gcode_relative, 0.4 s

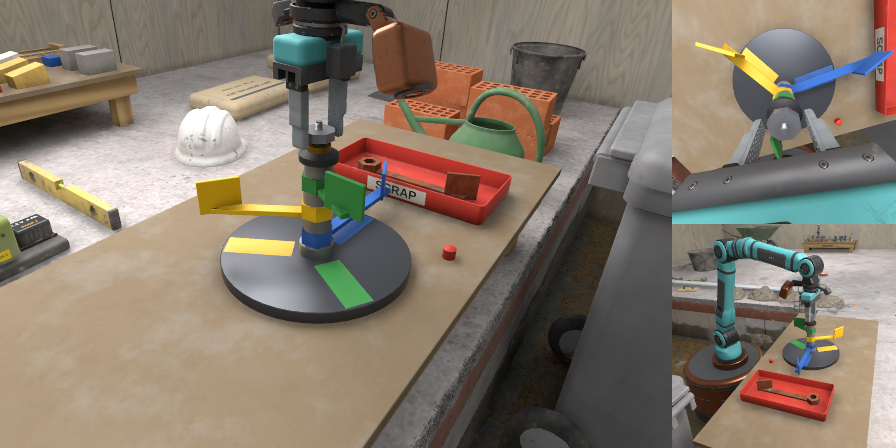R 749 -152 400, 0 0 -100, -1 -100 0, 56. Base. Camera 346 300 618, 55 -67 -50, -76 -65 3

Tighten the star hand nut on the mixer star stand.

G91 G1 X0.1 Y0.6 Z-0.5 A0.2 B0.0 C45.1 S56.2
